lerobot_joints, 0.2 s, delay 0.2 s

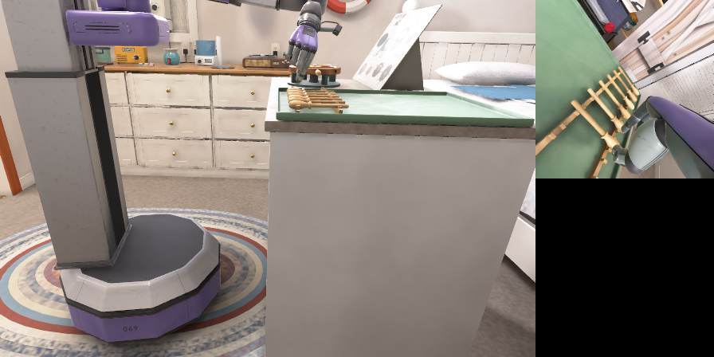R joints 16 81 100 -38 -92 81, 546 -257 924, -27 5 -96, -16 -99 0, 9, tips 15 28 122, 15 68 122, 6 36 87, -9 31 78, -19 32 71. Torso joints 712. Base. Camera 332 -1190 1020, 13 91 -39, 99 -13 2
{"j1.pos": 15.6, "j2.pos": 81.0, "j3.pos": 100.4, "j4.pos": -38.4, "j5.pos": -91.5, "j6.pos": 80.8, "grip.pos": 10, "thumb_x.pos": 14.8, "thumb_y.pos": 27.8, "thumb_z.pos": 121.7, "index_x.pos": 15.2, "index_y.pos": 67.7, "index_z.pos": 122.5, "middle_x.pos": 6.0, "middle_y.pos": 36.4, "middle_z.pos": 86.8, "ring_x.pos": -8.6, "ring_y.pos": 31.0, "ring_z.pos": 78.4, "little_x.pos": -18.6, "little_y.pos": 32.1, "little_z.pos": 70.6, "t1.pos": 712.0, "forward.pos": 0.0, "left.pos": 0.0, "turn_left.pos": 0.0}

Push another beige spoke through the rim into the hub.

{"j1.pos": 15.5, "j2.pos": 80.1, "j3.pos": 102.8, "j4.pos": -38.3, "j5.pos": -91.0, "j6.pos": 81.6, "grip.pos": 10, "thumb_x.pos": 15.0, "thumb_y.pos": 27.9, "thumb_z.pos": 121.6, "index_x.pos": 14.7, "index_y.pos": 68.3, "index_z.pos": 122.4, "middle_x.pos": 5.8, "middle_y.pos": 36.7, "middle_z.pos": 86.4, "ring_x.pos": -8.6, "ring_y.pos": 30.9, "ring_z.pos": 77.6, "little_x.pos": -18.2, "little_y.pos": 32.2, "little_z.pos": 71.0, "t1.pos": 712.0, "forward.pos": -0.1, "left.pos": -0.1, "turn_left.pos": 0.0}
